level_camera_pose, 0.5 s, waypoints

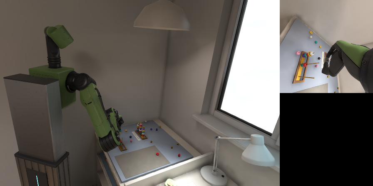R -99 697 1128, 44 90 6, -5 -4 100, 9, tips 17 29 107, 18 62 108, 7 44 68, -10 41 60. Base. Camera 1624, 2 33 94, 100 -7 0
R475674532544590506495496600009t500500500i500500500m500500500r500500500 B500500500

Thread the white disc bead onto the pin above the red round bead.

R475676532542591503499497600005t500501499i501497498
